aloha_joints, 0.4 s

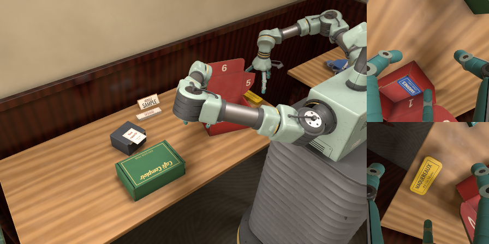R joints 105 28 -116 93 -102 84 123, 531 -152 902, 0 0 -100, -4 100 0, 142, tips 0 -82 147, 71 41 147, -71 41 146. L joints 114 54 -120 110 -107 90 96, 460 303 929, 0 0 -100, 33 94 0, 93, tips 0 55 147, 47 -27 146, -47 -27 146. Torso joints 326. Base. Camera -294 932 1796, 60 -44 -67, -59 -81 0
[1.982, 0.938, -2.090, 1.923, -1.873, 1.575, 1.674, 0.65, 0.000, 0.055, 0.147, 0.047, -0.027, 0.146, -0.047, -0.027, 0.146, 1.834, 0.497, -2.021, 1.625, -1.774, 1.470, 2.148, 1.00, 0.000, -0.082, 0.147, 0.071, 0.041, 0.147, -0.071, 0.041, 0.146, 0.326, 0.000, 0.000, 0.000]

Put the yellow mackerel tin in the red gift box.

[1.982, 0.938, -2.090, 1.923, -1.873, 1.575, 1.673, 0.66, 0.000, 0.055, 0.147, 0.047, -0.027, 0.146, -0.047, -0.027, 0.146, 1.769, 0.455, -2.030, 1.559, -1.795, 1.434, 2.143, 0.81, 0.000, -0.066, 0.146, 0.055, 0.032, 0.146, -0.055, 0.032, 0.146, 0.326, 0.000, 0.000, 0.000]
